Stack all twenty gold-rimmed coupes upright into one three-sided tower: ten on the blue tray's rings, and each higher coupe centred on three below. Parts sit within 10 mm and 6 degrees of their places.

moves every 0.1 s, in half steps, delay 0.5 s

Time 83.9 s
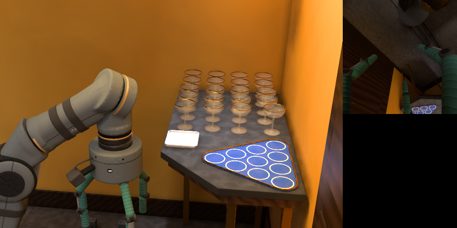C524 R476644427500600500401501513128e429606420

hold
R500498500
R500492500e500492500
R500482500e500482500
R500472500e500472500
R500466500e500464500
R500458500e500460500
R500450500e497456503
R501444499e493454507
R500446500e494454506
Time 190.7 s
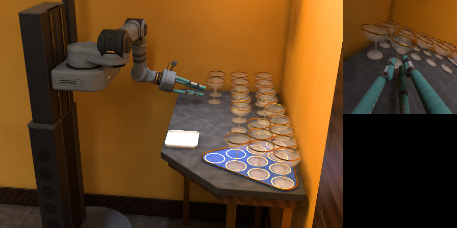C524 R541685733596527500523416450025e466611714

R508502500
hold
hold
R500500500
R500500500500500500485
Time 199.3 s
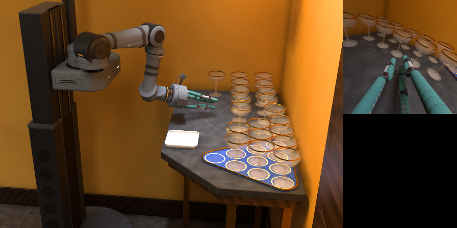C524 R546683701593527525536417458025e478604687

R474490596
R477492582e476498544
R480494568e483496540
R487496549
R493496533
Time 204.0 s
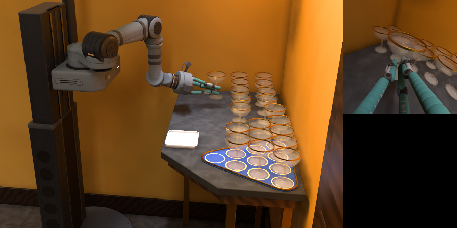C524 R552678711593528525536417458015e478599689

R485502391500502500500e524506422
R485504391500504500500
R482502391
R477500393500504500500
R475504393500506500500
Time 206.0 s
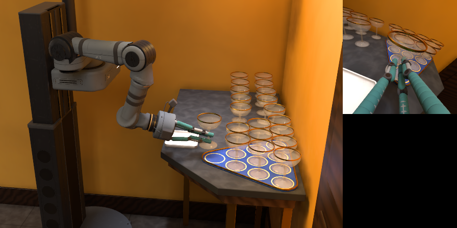C524 R536680600596527503525417451015e474602593

hold
R500500500
R507506499
R514514500
R514524500
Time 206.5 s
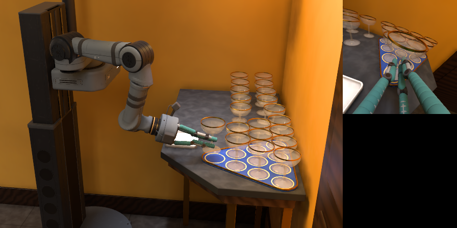C524 R538680595596527501524417450015e473601591

R510530501
R504528501
R500524500
R500518500
R500512500
hold
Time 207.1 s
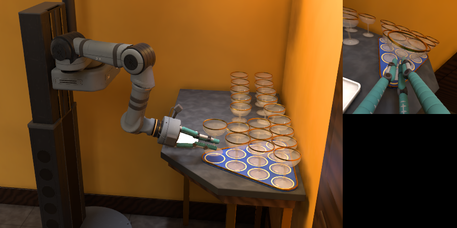C524 R540684595596527501524417450015e475606591

hold
R499502499500500500510
hold
R500502500
hold
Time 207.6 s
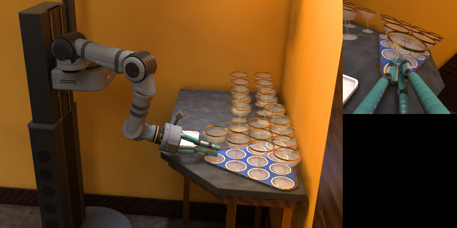C524 R541689595596527501524417450015e475610592

hold
hold
R486496500
R466492500
R443488500
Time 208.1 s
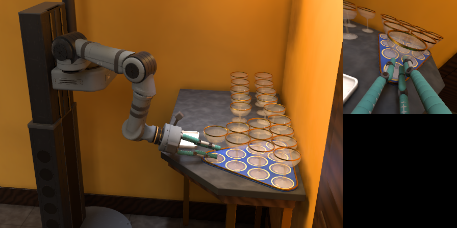C524 R541689595596527501524417450025e475611591

R431484501
R438486511
R458490525500502500500
R490494549500504500500
R518494569500506500500
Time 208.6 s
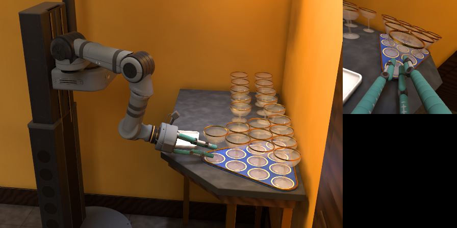C524 R532687595596527500524417450025e472610589

R542494579500508500500
R557490582500510500500
R564490581499512499500
R564492581499514499500
R557496585501516499500
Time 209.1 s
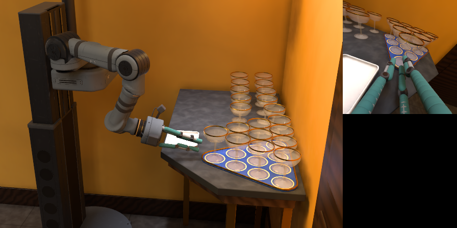C524 R526685604596528498523417450025e473609599

R547498589501518499500
R532498595500520500500e501492657
R518496598499522501500
R511492599500522500500
R507488595500520500500
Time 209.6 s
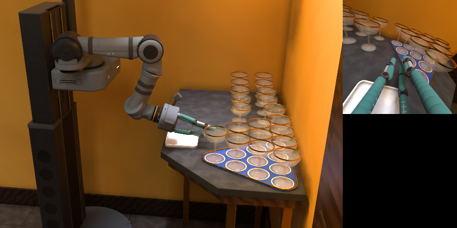C524 R542683626595527487517417447025e483605638

R506488579500516500500
R508488562500512500500
R507490544500508500500
R506494528
R504496513500502500500
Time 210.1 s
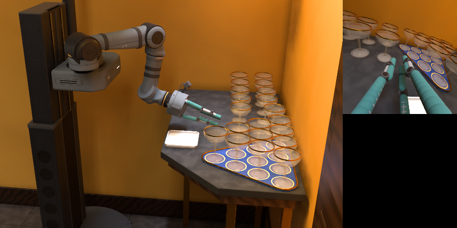C524 R547681652592527470507417445025e479602674

hold
R500500500
hold
R501502499
R516508496
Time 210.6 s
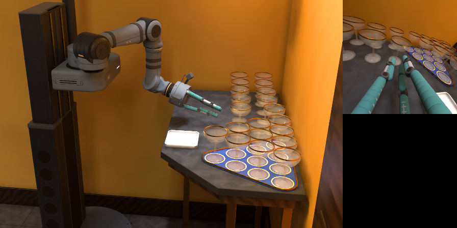C524 R549679663589527464503417445025e477601684

R530516490
R547528484
R559534480
R561534479
R555528479
R545520483501498501500
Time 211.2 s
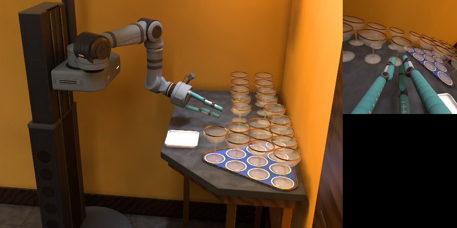C524 R552681662589527464503417445025e480603682

R537514486
R528508489
R518506493
R508502497
hold
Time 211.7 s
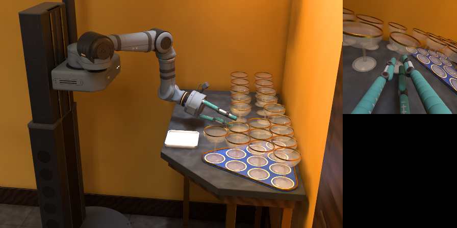C524 R566689656589527463503417445025e490611675

R500500500
hold
R500500500500500500485
hold
hold
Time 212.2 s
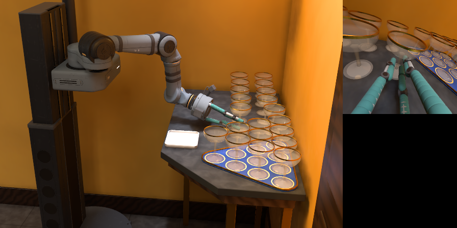C524 R571690655589527464503417445025e492613673

hold
hold
hold
R500498500
R501486499
R500466494
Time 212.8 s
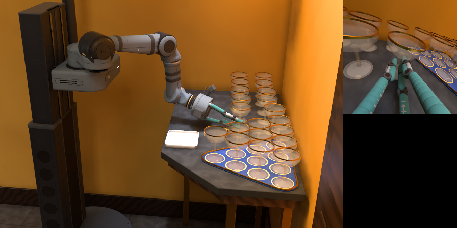C524 R571690655589527464503417445016e492613673

R500442483
R500424469500502500500
R501414451500504500500
R503410441499504499500
R506410432499504499500
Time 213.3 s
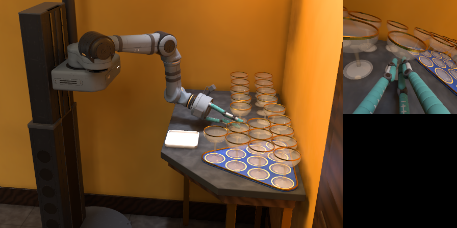C524 R571688654589528464503417445015e492609672

R506416426500504500500
R510428417501506499500
R513442408
R517462398499504499500
R520476393499506499500
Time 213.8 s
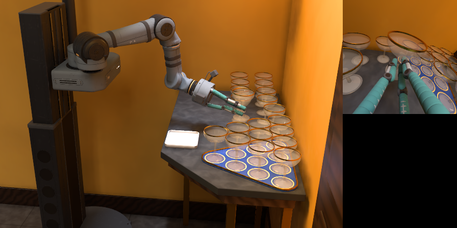C524 R571666643588528463503417445015e490588660

R523490393
R524498394500504500500
R521502391500504500500
R521504391500504500500
R521506394501504499500
